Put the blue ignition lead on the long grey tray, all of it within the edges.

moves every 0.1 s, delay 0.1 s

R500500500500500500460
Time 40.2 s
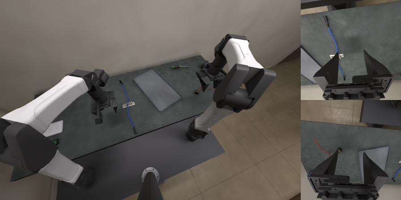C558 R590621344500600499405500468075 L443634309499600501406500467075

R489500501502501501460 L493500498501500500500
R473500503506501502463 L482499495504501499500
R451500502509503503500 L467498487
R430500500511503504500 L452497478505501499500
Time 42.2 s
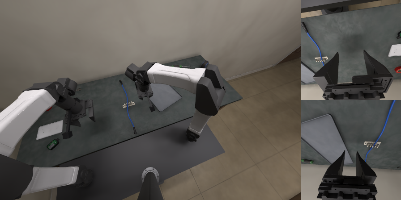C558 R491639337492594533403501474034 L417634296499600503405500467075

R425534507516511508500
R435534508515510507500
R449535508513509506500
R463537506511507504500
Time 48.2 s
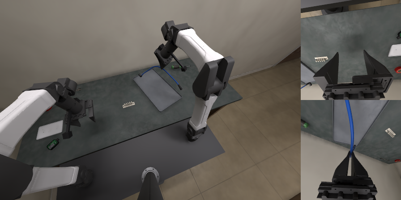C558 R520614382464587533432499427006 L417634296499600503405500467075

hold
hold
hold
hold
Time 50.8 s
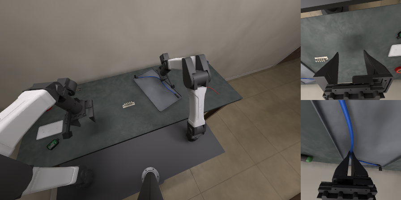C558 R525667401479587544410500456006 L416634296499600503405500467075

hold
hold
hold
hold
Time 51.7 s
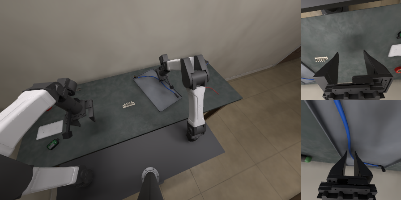C558 R524668403478586546410501456032 L416634296499600503405500467075

R500508496
R502483496500501500500
R505457492
R512440478499500500500
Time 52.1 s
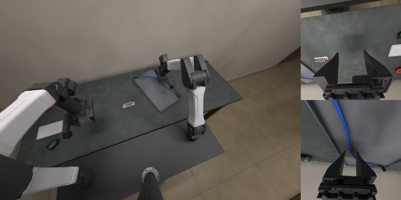C558 R524668403478586547410501456034 L416634296499600503405500467075

R520425464499498500500
R526417453500498501500
R533426440
R539447430496499500500
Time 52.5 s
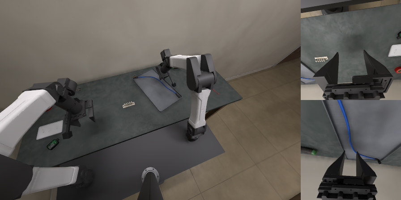C558 R527652398478585548410501456034 L416634296499600503405500467075

R538468427
R532483434492499499500
R525491447
R516495464
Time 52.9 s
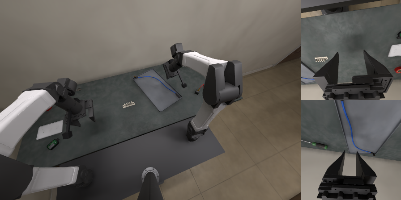C558 R538636381479585549410501457034 L416634296499600503405500467075

hold
hold
R502500489498498501500
hold
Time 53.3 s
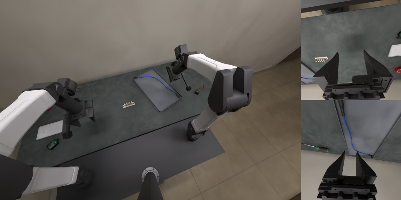C558 R541635374479586546410501457034 L416634296499600503405500467075

R502499491
hold
hold
hold
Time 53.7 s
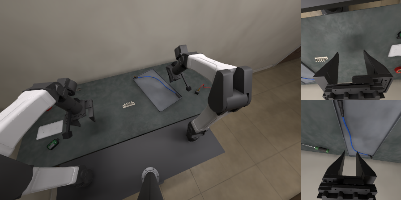C558 R541636374479587545410500457034 L416634296499600503405500467075

hold
hold
hold
hold
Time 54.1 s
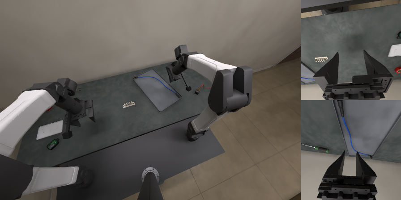C558 R541636374479587545410500457034 L416634296499600503405500467075

hold
hold
hold
hold
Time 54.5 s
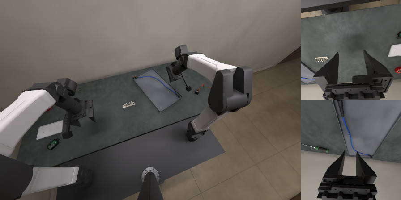C558 R541636374479587545410500457034 L416634296499600503405500467075

done
